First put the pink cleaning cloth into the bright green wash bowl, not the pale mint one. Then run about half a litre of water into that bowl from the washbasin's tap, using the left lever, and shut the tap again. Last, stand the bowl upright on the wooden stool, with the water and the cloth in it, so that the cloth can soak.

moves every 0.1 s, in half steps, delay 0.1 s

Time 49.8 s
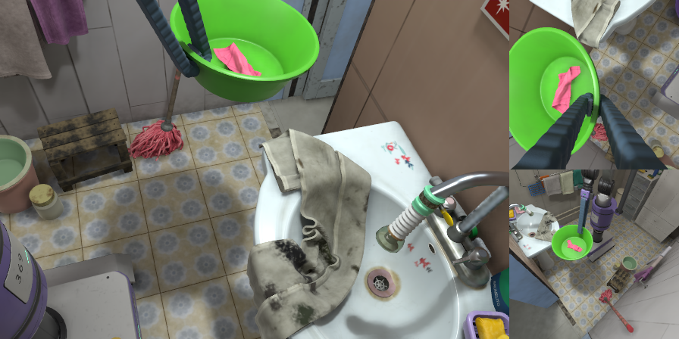C556 R484650406521596521428529437002e398480329

R535452416498520496500
R522456405498520496500
R514460403496518496500
R508468398496518496500
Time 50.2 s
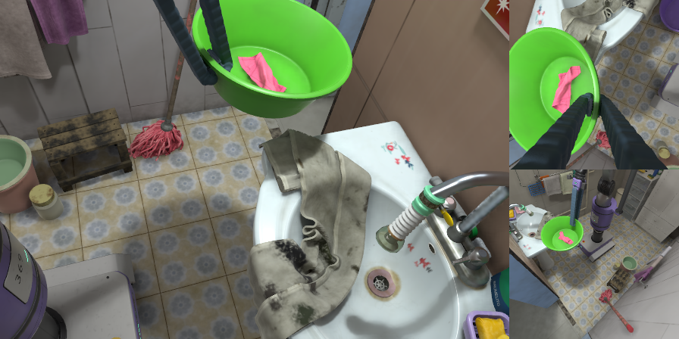C556 R491641391523596518421529446002e392479322

R504474398496520498500
R500478396496522498500
R498484396496522498500
R492490393496522500500
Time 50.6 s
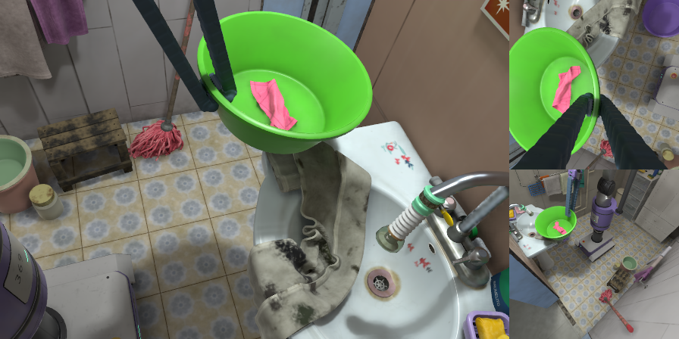C556 R493635370526596515414529458002e382478315

R488494399496522500500
R485496407494520500500
R483498421494516498500
R485498443496512498500
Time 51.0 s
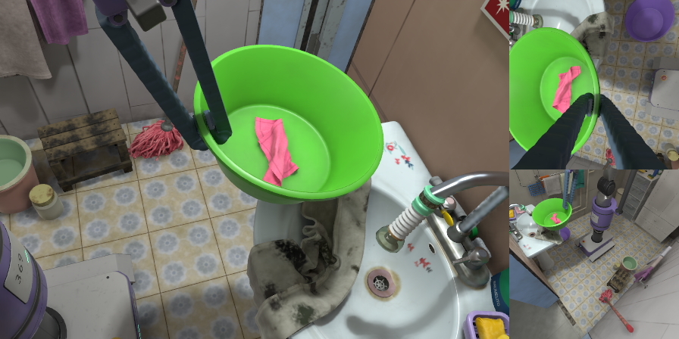C556 R491634349526596511408528472002e373478312

R490498463496510500500
R495498484
R498498496
hold
